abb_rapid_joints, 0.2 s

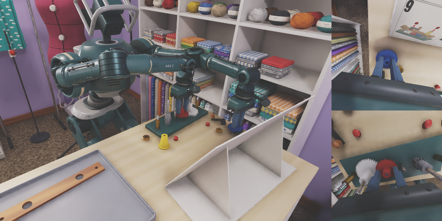R joints 112 0 -103 84 113 -80 -93, 412 78 53, 0 0 -100, -14 -99 0, 36. L joints 99 8 -101 32 104 -92 6, 641 148 44, 0 -1 -100, -30 -96 1, 20. Torso joints 279. Base. Camera 843 -606 520, -52 69 -51, 78 62 4
T_ROB_R: MoveAbsJ [112.0,0.2,-103.4,84.4,113.4,-79.8,-92.7], vmax, fine, tool0;
T_ROB_R: g_MoveTo 35.8;
T_ROB_L: MoveAbsJ [98.7,7.8,-101.3,31.8,103.6,-91.5,6.2], vmax, fine, tool0;
T_ROB_L: g_MoveTo 19.5;
Set_torso [278.9];
Set_base [0.0,0.0,0.0];

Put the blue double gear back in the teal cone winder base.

T_ROB_R: MoveAbsJ [112.0,0.3,-103.3,84.4,113.4,-79.8,-92.7], vmax, fine, tool0;
T_ROB_R: g_MoveTo 39.0;
T_ROB_L: g_MoveTo 0.0;
